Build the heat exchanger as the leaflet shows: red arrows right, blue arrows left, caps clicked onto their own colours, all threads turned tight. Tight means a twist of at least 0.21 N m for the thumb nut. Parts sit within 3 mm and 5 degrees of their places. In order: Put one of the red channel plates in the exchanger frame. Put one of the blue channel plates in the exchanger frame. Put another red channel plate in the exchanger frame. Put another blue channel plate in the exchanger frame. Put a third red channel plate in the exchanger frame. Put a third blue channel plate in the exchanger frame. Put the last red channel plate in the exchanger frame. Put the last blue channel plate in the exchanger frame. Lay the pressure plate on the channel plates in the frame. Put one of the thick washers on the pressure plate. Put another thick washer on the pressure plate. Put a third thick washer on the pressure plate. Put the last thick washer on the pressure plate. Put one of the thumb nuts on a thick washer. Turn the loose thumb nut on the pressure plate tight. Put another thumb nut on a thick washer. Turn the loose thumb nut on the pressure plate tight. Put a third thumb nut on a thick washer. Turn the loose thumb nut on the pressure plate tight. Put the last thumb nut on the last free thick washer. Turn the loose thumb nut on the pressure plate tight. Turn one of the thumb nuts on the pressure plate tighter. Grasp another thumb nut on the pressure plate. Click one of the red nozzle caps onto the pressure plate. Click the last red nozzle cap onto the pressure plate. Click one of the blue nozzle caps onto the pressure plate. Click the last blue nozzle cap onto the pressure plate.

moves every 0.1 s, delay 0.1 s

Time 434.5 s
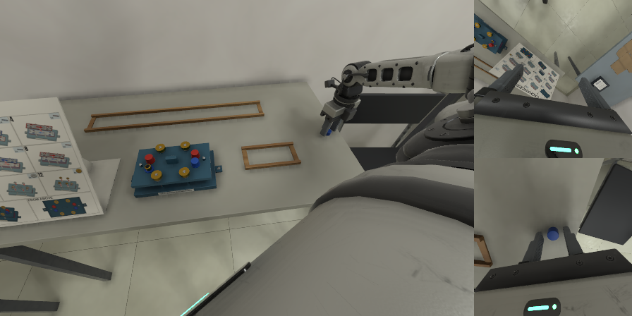C552 R580623374500600500587500550040e596533313 L369495248500600500419500441110e402471192 E464552

R500500500500500500460
hold
hold
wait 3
R499495500
R497489499
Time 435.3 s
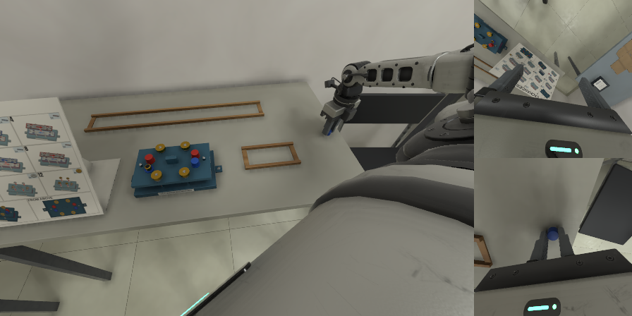C552 R580623374500600500587500550021e596533313 L369495248500600500419500441110e402471192 E464552

R492478497500501500500
R485468495
R475461491500501500500
R466458488499502500500
R459464486499503500500
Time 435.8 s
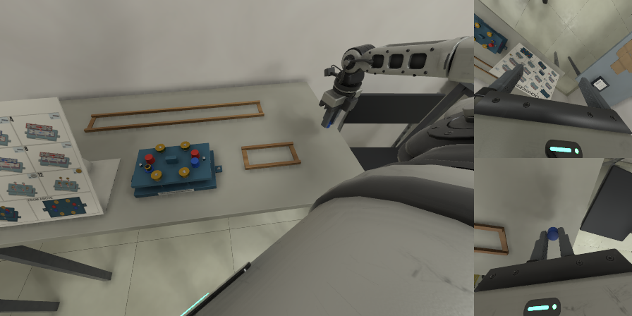C552 R573610372500600500587500549021e599527310 L369495248500600500419500441110e402471192 E464552

R453473484
R447486481500502500500
R443494480500503500500
R441499480
R440500480499502501500e480516520
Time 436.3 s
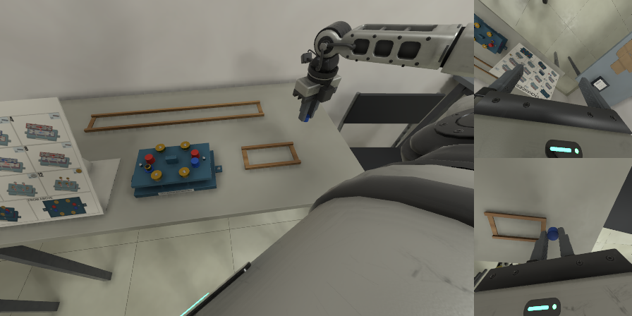C552 R547598363500600500589500545021e597529313 L369495248500600500419500441110e402471192 E464552

R440500479500503501500e474516522
R441499480500503500500
R441501479
R440501479500502500500
R440500479500503500500
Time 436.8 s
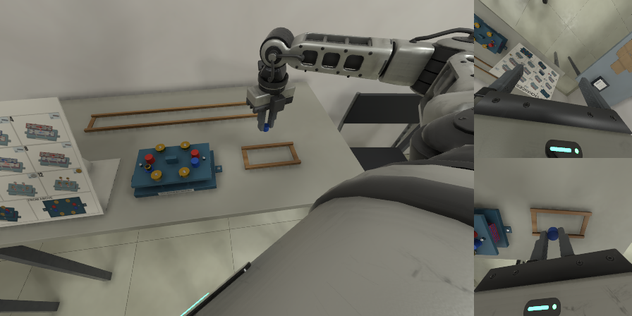C552 R515597352500600500591500541021e582539324 L369495248500600500419500441110e402471192 E464552

R441500479500503501500
R441500480500503501500
R441500480
R440500479500502500500
R440500479500502500500
